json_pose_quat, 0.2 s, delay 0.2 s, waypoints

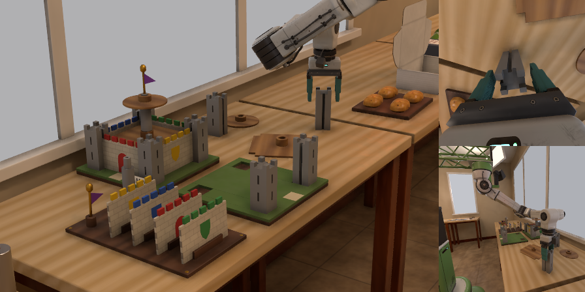R 662 -332 102, 0 0 -100, 86 51 0, 74. Base. Camera -371 1609 771, 56 -75 -35, -81 -59 -2
{"arm": {"position": [0.662, -0.332, 0.102], "rotation": [0.000, 0.493, 0.870, 0.001], "gripper": 0.074}, "base": [0.000, 0.000, 0.000]}

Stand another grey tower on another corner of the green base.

{"arm": {"position": [0.663, -0.332, 0.092], "rotation": [0.000, 0.493, 0.870, 0.000], "gripper": 0.040}}
